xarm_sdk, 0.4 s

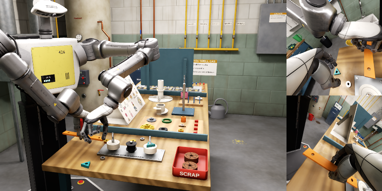R 380 -10 839, 0 0 -100, -41 91 0, 23, tips 15 30 134, 26 69 135, 7 69 135, -11 47 60. L 540 -41 886, 0 0 -100, 38 93 0, 42, tips 14 -22 134, 26 -80 135, 7 -80 136, -11 -43 71. Base. Camera 1366 -557 1324, -70 67 -26, 69 72 -1
right.set_servo_cartesian([380.5, -10.0, 838.5, -179.8, -0.2, -156.1])
right.set_gripper_position(187)
right.move_thumb(15.2, 30.1, 134.1)
right.move_index(25.9, 68.7, 135.0)
right.move_middle(7.1, 69.4, 135.3)
right.move_ring(-10.8, 46.8, 60.3)
left.set_servo_cartesian([539.7, -40.8, 885.5, -179.9, -0.2, 157.9])
left.set_gripper_position(344)
left.move_thumb(13.8, -21.9, 134.5)
left.move_index(25.6, -80.1, 135.4)
left.move_middle(6.7, -80.0, 135.7)
left.move_ring(-10.8, -43.3, 71.4)
base.move(0.0, 0.0, 0.0)

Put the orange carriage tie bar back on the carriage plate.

right.set_servo_cartesian([365.3, 14.0, 833.9, -179.9, -0.1, -174.5])
right.set_gripper_position(66)
right.move_thumb(15.2, 50.9, 128.1)
right.move_index(24.4, 58.0, 131.9)
right.move_middle(6.1, 60.8, 132.3)
right.move_ring(-10.8, 46.1, 60.7)
left.set_servo_cartesian([544.9, -94.4, 863.9, -180.1, 0.0, 142.3])
left.move_thumb(13.6, -21.8, 134.5)
left.move_index(25.6, -80.6, 135.4)
left.move_middle(6.7, -79.6, 135.6)
left.move_ring(-10.8, -43.4, 71.0)
base.move(0.0, 0.1, 0.0)
